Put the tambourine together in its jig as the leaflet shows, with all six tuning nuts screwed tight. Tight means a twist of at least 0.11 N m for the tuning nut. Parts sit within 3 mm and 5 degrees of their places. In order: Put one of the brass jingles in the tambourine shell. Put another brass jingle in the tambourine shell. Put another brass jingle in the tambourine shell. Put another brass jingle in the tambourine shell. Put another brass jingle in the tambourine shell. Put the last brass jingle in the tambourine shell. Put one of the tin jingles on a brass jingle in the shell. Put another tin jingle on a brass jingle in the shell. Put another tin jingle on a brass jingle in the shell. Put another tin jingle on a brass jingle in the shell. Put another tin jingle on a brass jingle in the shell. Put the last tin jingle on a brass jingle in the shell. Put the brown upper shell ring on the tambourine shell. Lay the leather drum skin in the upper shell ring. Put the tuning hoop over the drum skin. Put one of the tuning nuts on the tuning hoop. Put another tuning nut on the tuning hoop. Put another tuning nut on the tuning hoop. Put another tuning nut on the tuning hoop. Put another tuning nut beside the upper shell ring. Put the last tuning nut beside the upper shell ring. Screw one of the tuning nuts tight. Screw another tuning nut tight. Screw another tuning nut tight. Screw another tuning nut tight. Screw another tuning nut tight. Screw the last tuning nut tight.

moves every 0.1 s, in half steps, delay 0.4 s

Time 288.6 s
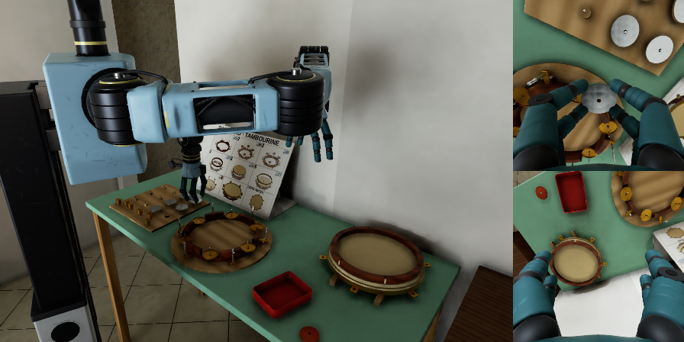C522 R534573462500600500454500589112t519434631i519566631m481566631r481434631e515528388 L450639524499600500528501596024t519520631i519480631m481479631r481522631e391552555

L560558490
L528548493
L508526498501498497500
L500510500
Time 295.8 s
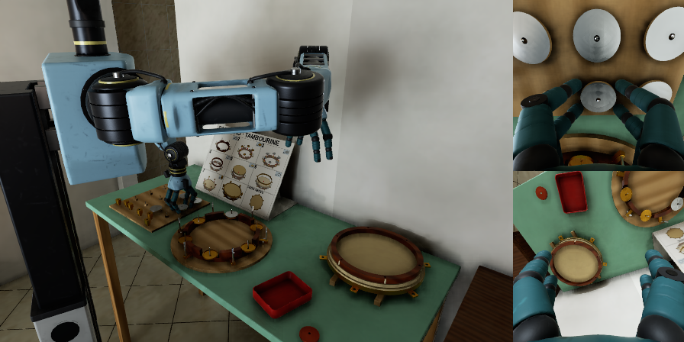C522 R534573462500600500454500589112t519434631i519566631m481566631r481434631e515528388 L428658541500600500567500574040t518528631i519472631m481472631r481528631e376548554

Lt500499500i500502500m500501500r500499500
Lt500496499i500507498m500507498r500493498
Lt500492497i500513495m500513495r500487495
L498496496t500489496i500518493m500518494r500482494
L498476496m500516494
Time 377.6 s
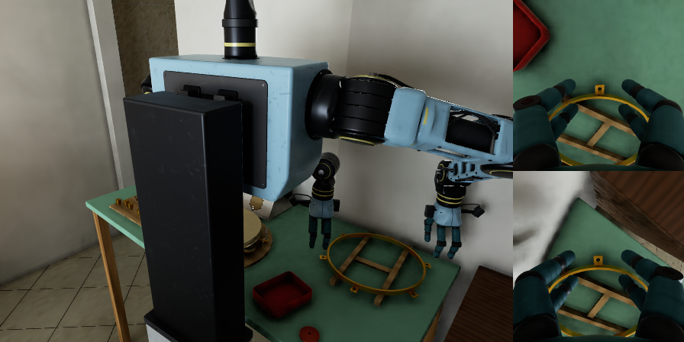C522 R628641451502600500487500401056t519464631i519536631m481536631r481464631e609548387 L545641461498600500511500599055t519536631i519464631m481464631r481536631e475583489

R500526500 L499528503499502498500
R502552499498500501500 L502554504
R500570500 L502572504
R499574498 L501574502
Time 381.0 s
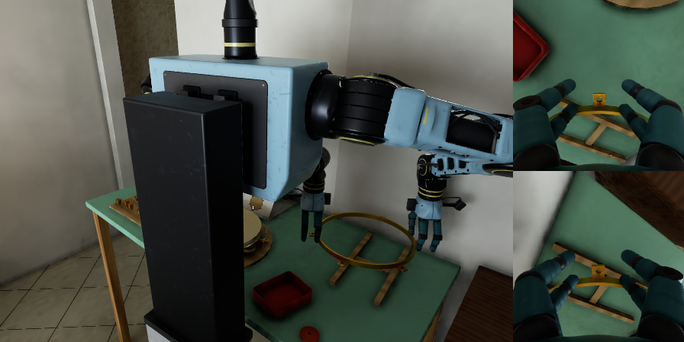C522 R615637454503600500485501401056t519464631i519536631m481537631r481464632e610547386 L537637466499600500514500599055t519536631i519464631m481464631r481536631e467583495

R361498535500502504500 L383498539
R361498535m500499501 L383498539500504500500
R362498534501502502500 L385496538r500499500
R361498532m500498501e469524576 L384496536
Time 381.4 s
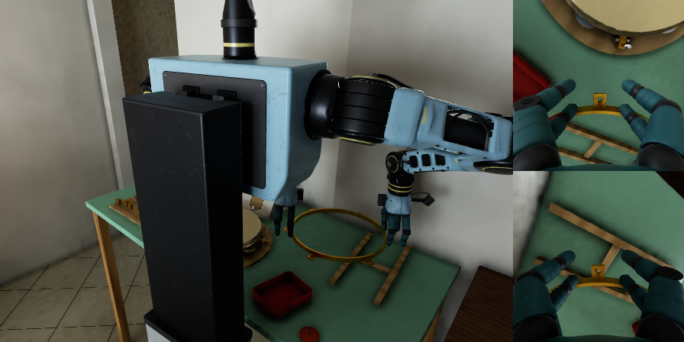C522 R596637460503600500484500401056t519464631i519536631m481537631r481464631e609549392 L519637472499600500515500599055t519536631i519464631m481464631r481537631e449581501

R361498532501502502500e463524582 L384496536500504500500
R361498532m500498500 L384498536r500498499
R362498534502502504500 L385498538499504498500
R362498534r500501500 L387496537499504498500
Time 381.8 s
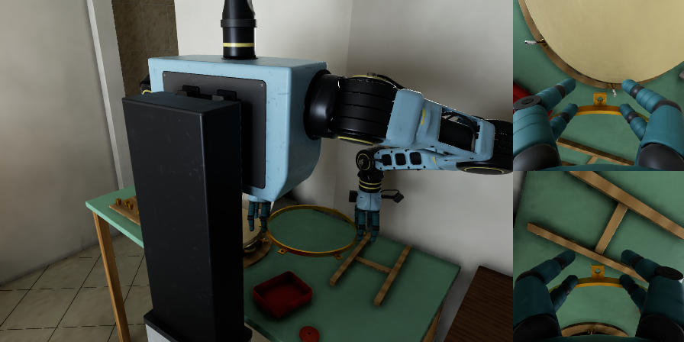C522 R577637465502600499482500402056t519464631i519536631m481537631r481464631e606552401 L500637478499600500516500599055t519536631i519464631m481464631r481537632e429575504

R364498533502502504500 L387496537
R363496531m500498499 L386496535500504500500r500498500
R363496531 L386496535
R363496531502502504500 L386496535499504498500r500497500
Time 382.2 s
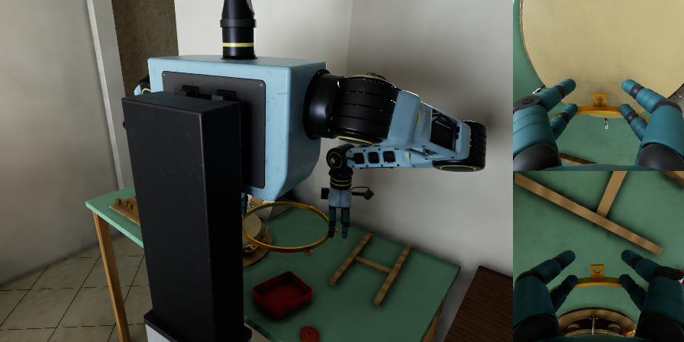C522 R558637470503600499481500402056t519464631i519536631m481537632r481463631e600556413 L481637484499600500517500598055t519536631i519464631m481463631r481537631e411563504

R363496531r500502500 L386496535499504498500m500502501
R365498530 L387496534
R371498529503502501500r500503500 L395498533501504497500
R381502526m500497500r500503501 L405500530m500502500
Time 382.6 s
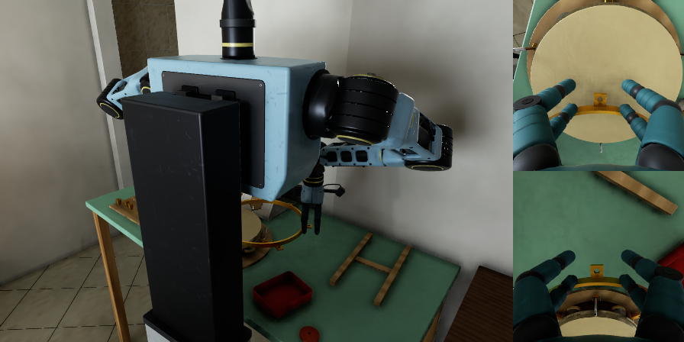C522 R540637475502600499479500402056t519464631i519536631m481537631r481463631e591560424 L463637490498600500519500598055t519536631i519464631m481463631r481537631e398545500

R404512519 L429512523502504499500
R430522513502500504500 L454522514m500503499
R456520506r500504500 L479522506
R474512502 Lr500496499
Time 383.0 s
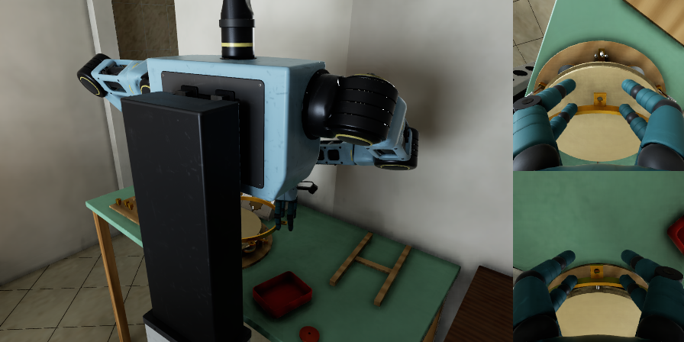C522 R521637480502600499478500402056t519464631i519536631m481537631r481463631e578564434 L444637496498600500520501598055t519536631i519464631m481463632r481537631e391528494

Rm500496499
hold
Rr500505499 Lr500496500
hold
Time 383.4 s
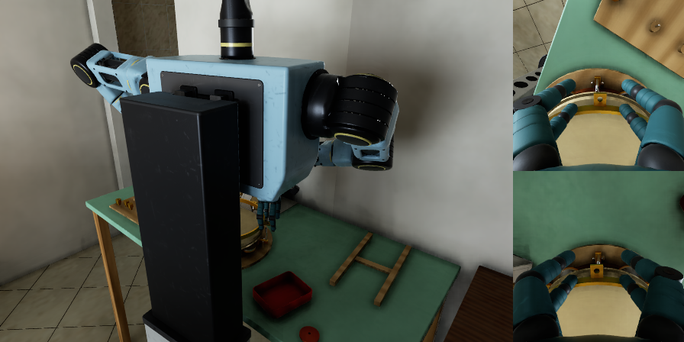C522 R510640483503600499477500403056t519464631i519536631m481537631r481463632e568566438 L434640500498600500521500598055t519536631i519464631m481463631r481537631e390523492

L510498493
R490500498m500495500 L512500492m500504499
R490502498501496502500 L511502490r500495500
R489506496 L511506490
R489508496 L511508490
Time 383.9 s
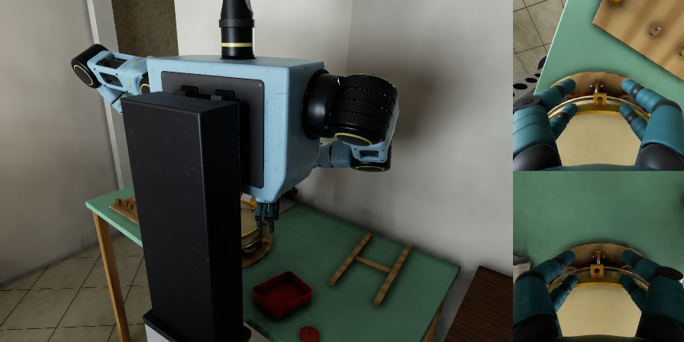C522 R509641483502600500477500403056t519464631i519536631m481537631r481463631e567567438 L433641500498600500521500598055t519536631i519464631m481463631r481537631e390524492

R489510496r500505499 L510512493m500504500
R490512498m500494500 L510512493
R490512498 L511514495
R490514498 L511514495m500505500
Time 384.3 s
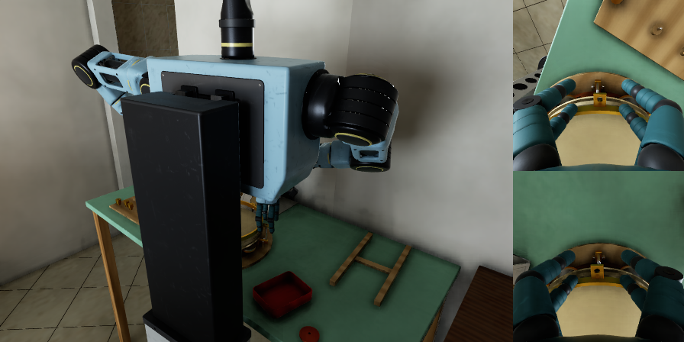C522 R509642483502600500478500403056t519464631i519536631m481537631r481463631e567567438 L433641500498600500521500598055t519536631i519464631m481463631r481537631e390524492

R490514498 L511514495
R490514498 L511514495
R490512498m500493500 L511514495
R490512498r500506500 L511514495m500506500
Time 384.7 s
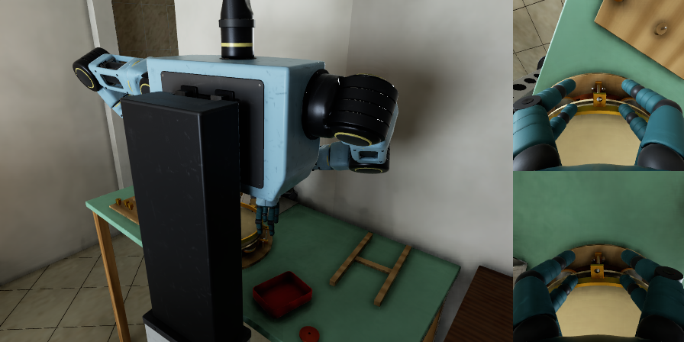C522 R509644483502600499478500403056t519464631i519536631m481537631r481463631e567568438 L433644500498600500521500598055t519536631i519464631m481463631r481536631e391526493

R488512499 L511512495
L511508495
Rm500493499
R501498497500500500500 L501498497500500500500r500495499
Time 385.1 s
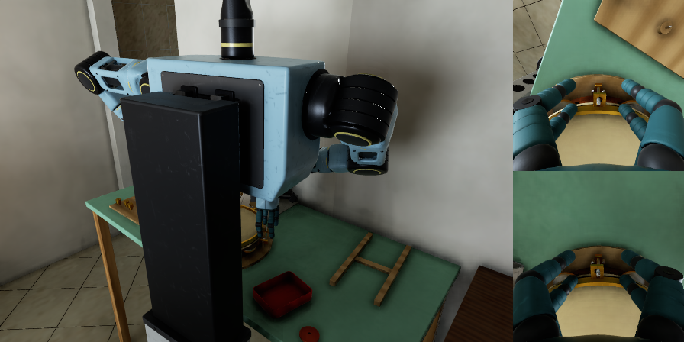C522 R509646483502600499478500402056t519464631i519536631m481537631r481463631e566569438 L433646500498600500521500598055t519536631i519464631m481463631r481536631e391528494

hold
hold
hold
hold
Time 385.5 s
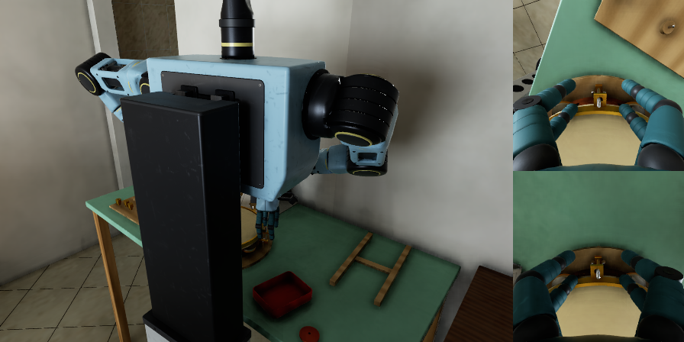C522 R509647483502600500478500402056t519464631i519536631m481536631r481463631e565569438 L433647499498600501521500598055t519536631i519464631m481464631r481537631e391529494

L503498496m500504499r500496500
R501498497r500503500 L501498497
R504498496m500497500r500502500 L496498497m500503499r500497500
R509498495m500498500r500501500 L491498500
R515496495m500499500 L485496501m500501500
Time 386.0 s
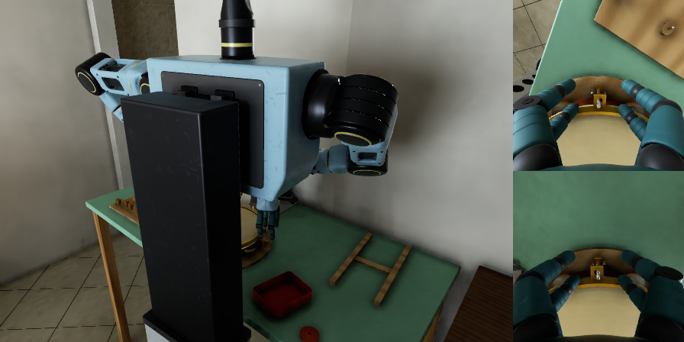C522 R510647483503600499478500402056t519464631i519536631m481533631r481467631e566569438 L433647500498600500520500598055t519536631i519464631m481466631r481535631e391529494

R517484494m500502500r500498500 L483484502m500498500r500501500
R512462494m500504500r500497500 L488462499m500496500r500503500
R507444496 L495444498
R503430496m500503500r500497500 L498432496
R501438497 L498440496
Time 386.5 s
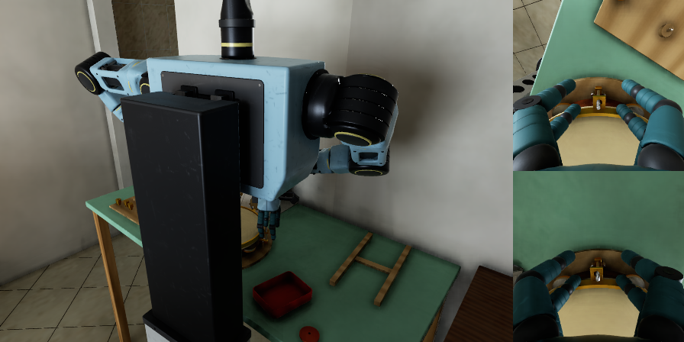C522 R511647483502600499478500402056t519464631i519536631m481532631r481468631e567569437 L432647500498600500521500598055t519536631i519464631m481468630r481532631e391528494

R501458497r500499500 L500460496m500499501
L501480497
hold
hold
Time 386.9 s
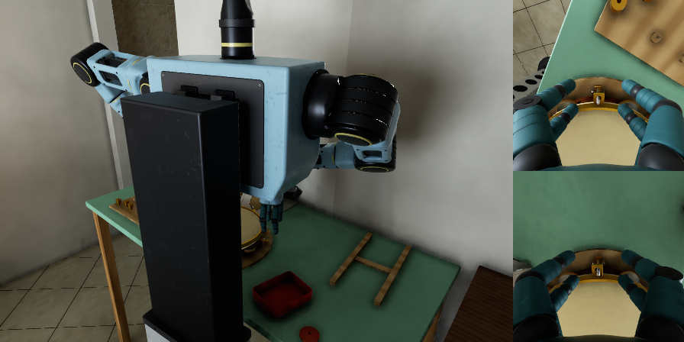C522 R512640482502600500478500402056t519464631i519536631m481535631r481465631e570566437 L430640500498600501521500598055t519536631i519464631m481465630r481535631e390521491

hold
hold
hold
hold
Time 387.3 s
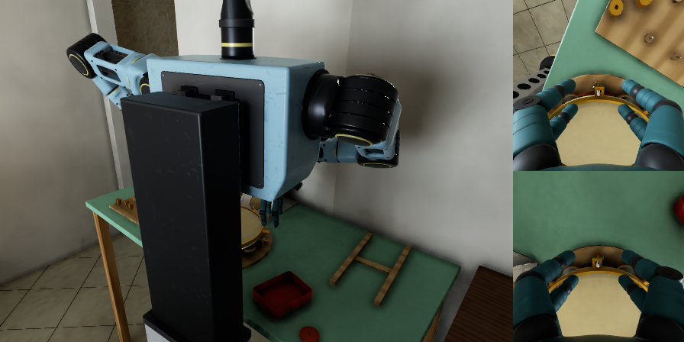C522 R512635482502600500478500402056t519464631i519536631m481535631r481464631e571564438 L430635500498600501521500598055t519536631i519464631m481464631r481535631e390517490

R504500496 L503498496
L504498496
hold
hold
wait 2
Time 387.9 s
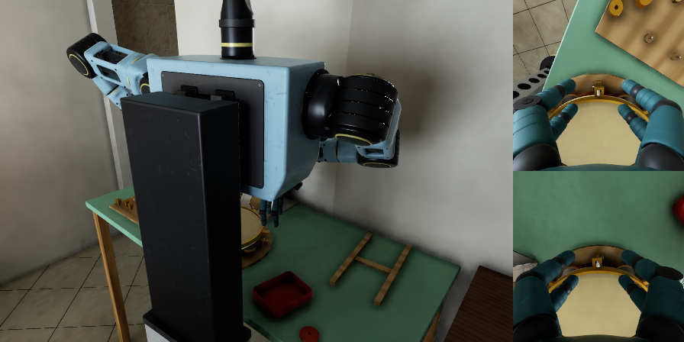C522 R512635482502600499478500402056t519464631i519536631m481535631r481464631e571564438 L430635500498600500521500598055t519536631i519464631m481464631r481535631e390517490

B499501500
B495507498
B488518494
B480529490
B473539487
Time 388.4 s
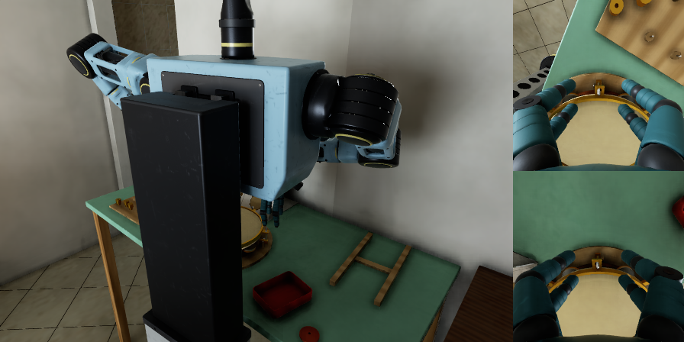C522 R513635482502600499478500402056t519464631i519536631m481535631r481464631e572564438 L431635500498600500521500598055t519536631i519464631m481464631r481535631e390517490

B468547484
B465552482
B464554482
R504500498 B464554482
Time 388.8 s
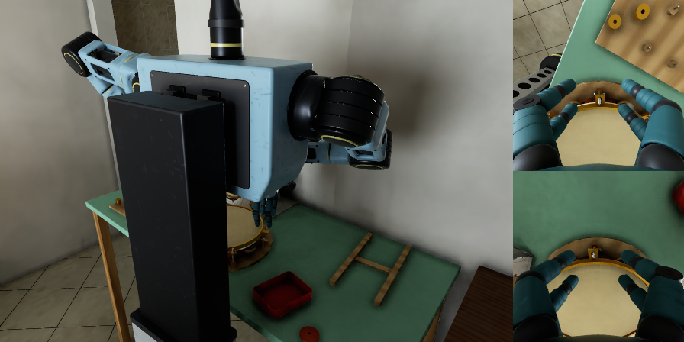C522 R505635481502600499476500403056t519464631i519536631m481535631r481464631e564564437 L423635501498600501523500597055t519536631i519464631m481464631r481535631e384517491

B466551483
L503498496 B469545485
B475537487
B481528490
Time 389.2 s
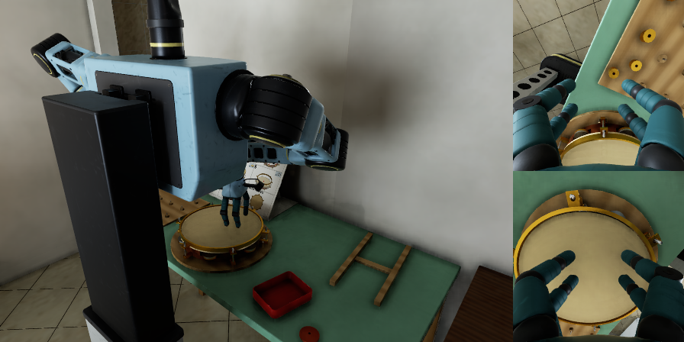C522 R481635482502600499471500404056t519464631i519536631m481535631r481464631e541564434 L401635505498600501527500596055t519536631i519464631m481464631r481535631e363517497

B489517494
hold
hold
hold
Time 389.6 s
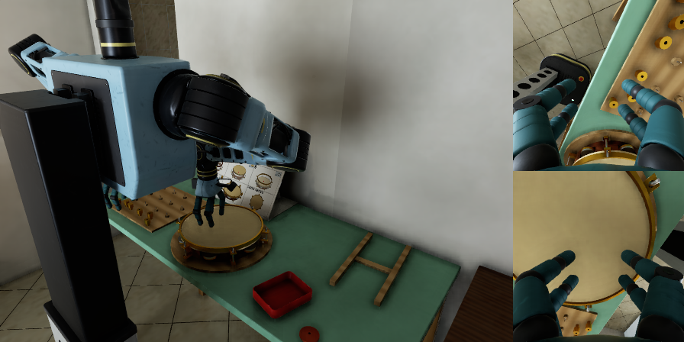C522 R463635482503600499467500406056t519464631i519536631m481535631r481464631e520564432 L383635509499600501531500595055t519536631i519464631m481464631r481535631e344517503

hold
hold
hold
hold
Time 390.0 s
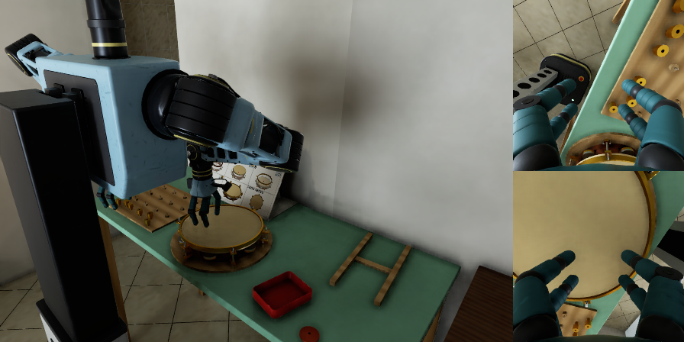C522 R462635482502600499466500406056t519464631i519536631m481535631r481464631e515564431 L382635510498600501532500595055t519536631i519464631m481464631r481535631e340517505

hold
hold
R526498476 L532514497500506500500t500490501i500509501m500509500r500491501
R550498452 L563532495499514498500t500488501i500512501m500512500r500488501
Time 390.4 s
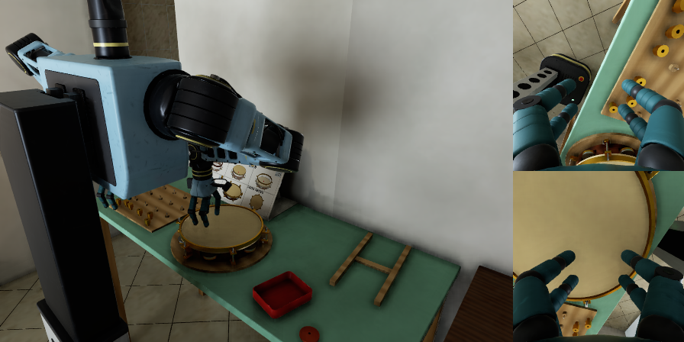C522 R461635483502600499466500406056t519464631i519536631m481535631r481464631e515564432 L381635510498600501532500595055t519536631i519464631m481464631r481535631e340517505

R578500429 L595548497499524498500t500489500i500511500m500512499r500489500
R594500416 L614556496499530498500t500496499i500507499m500507499r500494499
R603500407 L619556496501532497500t500498500i500503500m500504500r500498500
R606500404498500501500 L612552495501530497500t500496499i500505499m500505499r500495499
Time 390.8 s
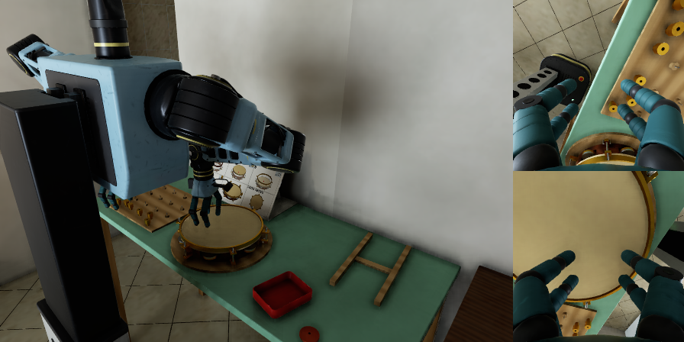C522 R463635481502600499466500406056t519464631i519536631m481535631r481464631e515564431 L383636510498600501533500594048t519532631i519467631m481467631r481532631e340517505

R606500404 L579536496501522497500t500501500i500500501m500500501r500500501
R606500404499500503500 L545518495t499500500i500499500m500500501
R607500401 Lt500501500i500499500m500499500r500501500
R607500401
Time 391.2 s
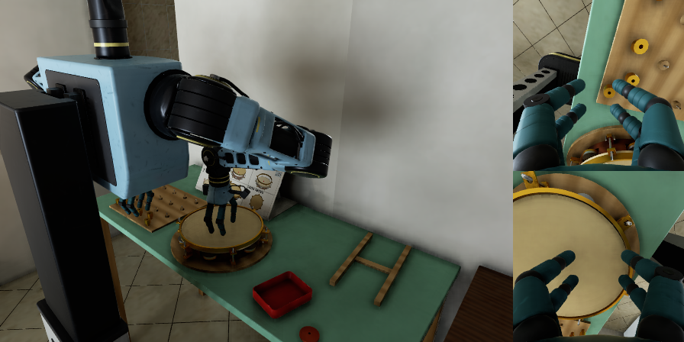C522 R477635469502600500466501406056t519464631i519536631m481535631r481464631e528563420 L400645510499600500547501588032t519524631i519476631m481476631r481524631e344535511

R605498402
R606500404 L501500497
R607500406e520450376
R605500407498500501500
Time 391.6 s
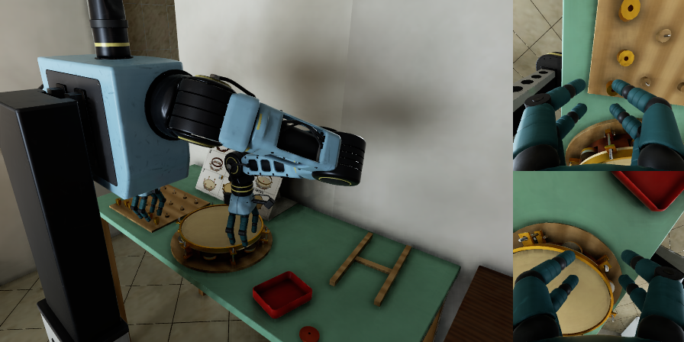C522 R493635455501600500467500406056t519464631i519536631m481535631r481464631e539559402 L407648510500600500553500584031t518524631i519477631m481477631r481523631e348545513

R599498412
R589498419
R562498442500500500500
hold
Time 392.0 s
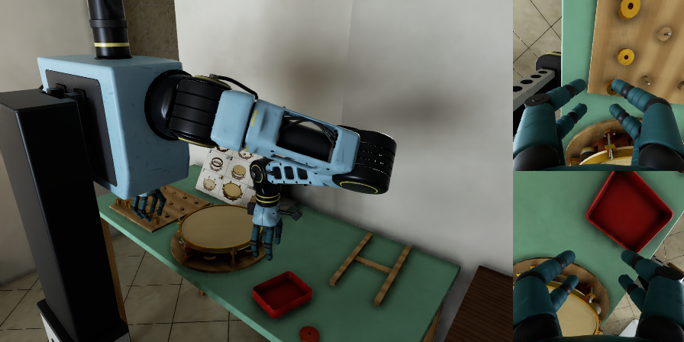C522 R509635441501600500467500406056t519464631i519536631m481535631r481464631e545552382 L408648510500600500554500584030t519524631i519477631m481477631r481523631e348545513

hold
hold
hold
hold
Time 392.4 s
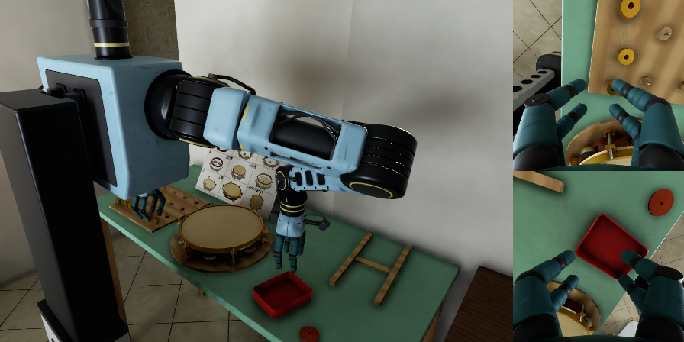C522 R522635429500600500467500406056t519464631i519536631m481535631r481464631e544546366 L408648510500600500553500584030t519524631i519477631m481477631r481523631e348545513

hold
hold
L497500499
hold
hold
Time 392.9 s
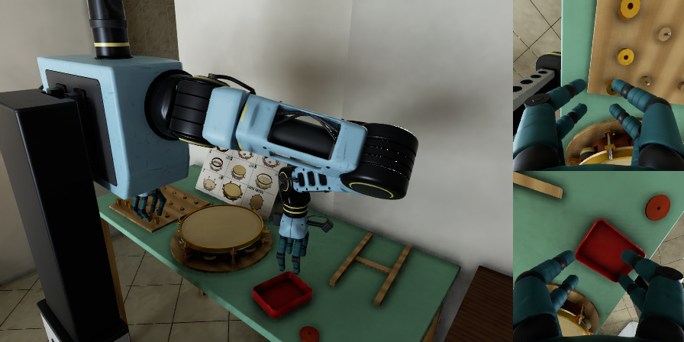C522 R523635429500600500467500406056t519464631i519536631m481535631r481464631e544545364 L408648510500600500553500584030t519524631i519477631m481477631r481523631e348546513

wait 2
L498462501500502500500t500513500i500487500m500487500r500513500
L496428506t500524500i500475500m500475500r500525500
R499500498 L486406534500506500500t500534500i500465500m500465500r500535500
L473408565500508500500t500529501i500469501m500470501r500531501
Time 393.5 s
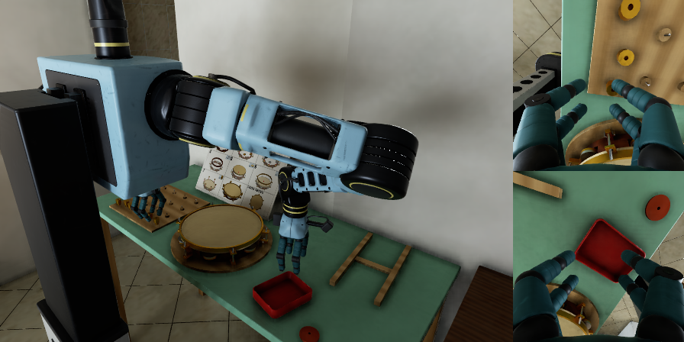C522 R523635429500600500467500406056t519464631i519536631m481535631r481464631e544545364 L407649510500600500553500584030t519524631i519477631m481477631r481523631e348545513

L463424599500510500500i500476499m500476499r500524499
L456440621500510500500t500511499i500487499m500487499
L450450633500510500500t500505499
L450456637502510499500
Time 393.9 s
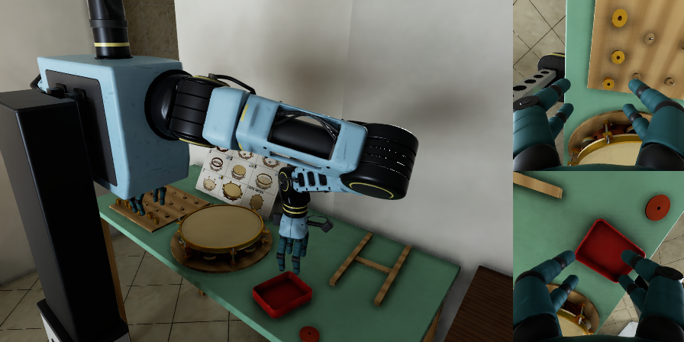C522 R523635429500600500467500406056t519464631i519536631m481535631r481464631e544545364 L406639512500600500555500584082t519550632i519452632m481452632r481548632e346539513

L449456638502510499500r500501500
L450458635502510499500
L453458629502510499500
L457464614502508499500
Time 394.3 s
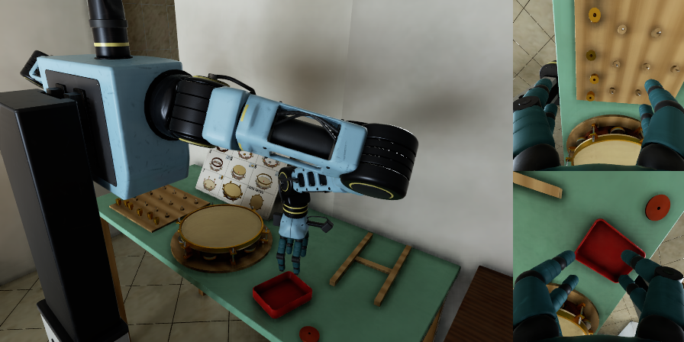C522 R523635429500600500467500406056t519464631i519536631m481535631r481464631e544545364 L400630530500600500559500581112t519565631i519434631m481434631r481565631e343529510

L469474581502506499500
R499500498
hold
hold
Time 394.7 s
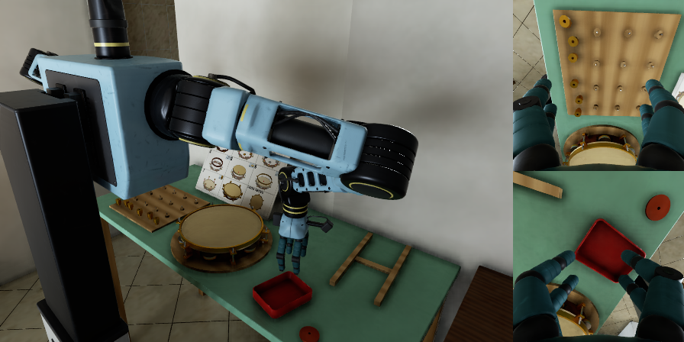C522 R523635429500600500467500406056t519464631i519536631m481535631r481464631e544545364 L392623551500600500563500577112t519566631i519434631m481434631r481566631e343527510

hold
L499498498
L501500493t500494500i500506500m500506500r500494500
L515510468t500488500i500512500m500512500r500488500
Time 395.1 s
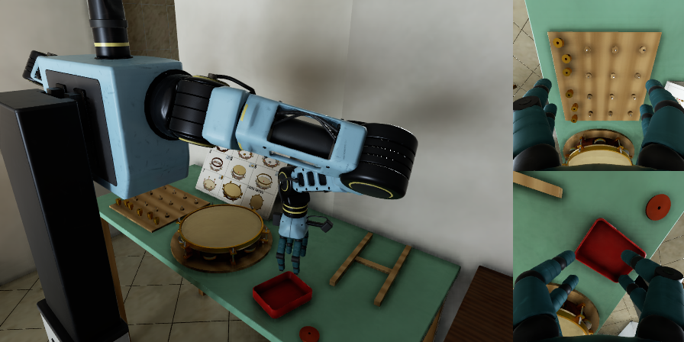C522 R523635429500600500467500406056t519464631i519536631m481535631r481464631e544545364 L389621559501600500565500576112t519566631i519434631m481434631r481566631e343528511

L532520435t500488500m500512500r500488500
L549530401t500488500i500511500m500511500r500489500
L559536381500498500500t500488500i500511500m500511500r500489500
L565540371t500488500i500511500m500511500r500489500
L567542367t500488500i500511500m500511500r500489500
